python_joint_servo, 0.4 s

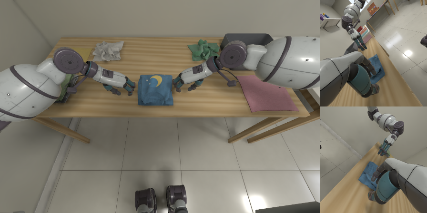R joints 99 68 -89 122 96 -41 -45, 577 -176 892, 19 7 -98, 7 99 8, 35, tips 21 30 153, 30 86 154, 6 86 154. L joints 67 55 -47 119 89 -65 -49, 587 138 890, 17 -8 -98, 6 100 -7, 35, tips 22 -30 153, 30 -85 155, 6 -85 155. Torso joints 444. Base. Head -6 60. Camera 200 -7 1383, 50 -5 -86, -11 -99 0
right.servo_j([1.727, 1.193, -1.546, 2.133, 1.673, -0.720, -0.777])
right.gripper.move(0.035)
right.move_thumb(0.021, 0.030, 0.153)
right.move_index(0.030, 0.086, 0.154)
right.move_middle(0.006, 0.086, 0.154)
left.servo_j([1.161, 0.960, -0.823, 2.072, 1.545, -1.132, -0.849])
left.gripper.move(0.035)
left.move_thumb(0.022, -0.030, 0.153)
left.move_index(0.030, -0.085, 0.155)
left.move_middle(0.006, -0.085, 0.155)
torso.move(0.444)
base.move(0.000, 0.000, 0.000)
head.move(-0.106, 1.044)

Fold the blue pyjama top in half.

right.servo_j([1.680, 1.161, -1.511, 2.058, 1.750, -0.626, -0.776])
right.gripper.move(0.056)
right.move_thumb(0.021, 0.019, 0.153)
right.move_index(0.030, 0.096, 0.154)
right.move_middle(0.006, 0.096, 0.154)
left.servo_j([1.136, 0.913, -0.793, 1.997, 1.577, -1.058, -0.828])
left.gripper.move(0.056)
left.move_thumb(0.021, -0.020, 0.153)
left.move_index(0.030, -0.096, 0.155)
left.move_middle(0.006, -0.096, 0.155)
